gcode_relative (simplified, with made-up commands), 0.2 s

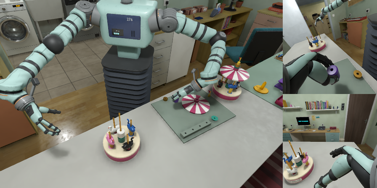R 644 -120 201, -35 62 -70, 88 47 -2, 81, tips 13 -10 103, 18 89 104, 3 90 105. L 282 342 96, -31 -35 -88, -74 67 0, 27, tips 13 -19 105, 21 -58 106, 6 -59 105. Base. Camera 1002 263 711, -75 -12 -65, -18 98 2

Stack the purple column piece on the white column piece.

T1 G91 G1 X-0.4 Y0.0 Z0.2
T2 G91 G1 X24.6 Y-19.7 Z35.6 A0.0 B0.0 C0.0 S11.9
